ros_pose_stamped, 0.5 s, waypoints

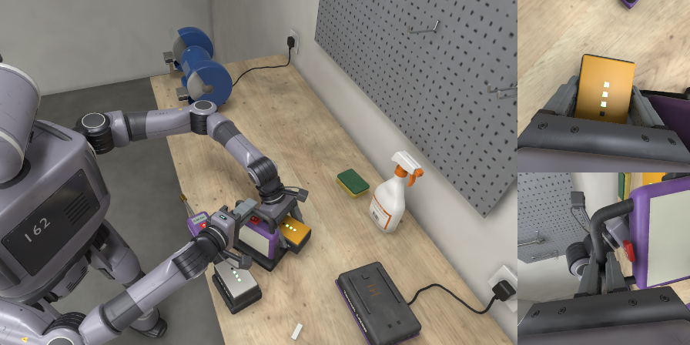R 518 245 194, 18 97 -16, -3 -16 -99, 13. L 610 311 55, 47 -10 -88, -21 -98 0, 76. Camera 774 -260 920, -29 62 -73, 90 43 1
right_pose: {position: {x: 0.5185, y: 0.2453, z: 0.1942}, orientation: {x: -0.759, y: 0.070, z: -0.060, w: 0.644}}
right_gripper: {position: 0.0133}
left_pose: {position: {x: 0.6097, y: 0.3111, z: 0.0545}, orientation: {x: 0.964, y: -0.101, z: 0.246, w: 0.026}}
left_gripper: {position: 0.0759}

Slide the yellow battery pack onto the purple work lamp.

right_pose: {position: {x: 0.5177, y: 0.2446, z: 0.1938}, orientation: {x: -0.762, y: 0.071, z: -0.060, w: 0.640}}
right_gripper: {position: 0.0001}
left_pose: {position: {x: 0.5582, y: 0.3212, z: 0.0553}, orientation: {x: 0.964, y: -0.105, z: 0.243, w: 0.029}}
left_gripper: {position: 0.0658}
